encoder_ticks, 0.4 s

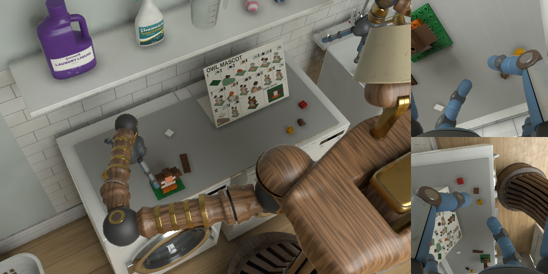R joints 90 96 -74 124 104 -99 -92, 474 -475 439, 0 0 -100, -62 79 0, 44, tips 0 -32 179, 143 0 160, 0 32 179, -145 0 158. L joints 75 79 -102 103 75 -80 -41, 611 488 137, 3 2 -100, -31 95 1, 44, tips 0 31 179, 145 0 158, 0 -32 179, -146 0 158. Torso joints 462. Base. Camera -266 742 1674, 46 -32 -83, -50 -86 5
3070,3138,1201,3463,3228,918,1005,44,0,-32,179,143,0,160,0,32,179,-145,0,158,2902,2949,882,3225,2896,1140,1578,44,0,31,179,145,0,158,0,-32,179,-146,0,158,462,0,0,2048

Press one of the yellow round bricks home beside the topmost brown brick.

3070,3139,1202,3462,3230,917,1004,44,0,-32,179,147,0,157,0,32,179,-147,0,158,2828,2911,906,2962,2919,1167,1589,43,0,31,179,145,0,158,0,-32,179,-146,0,158,460,0,0,2048
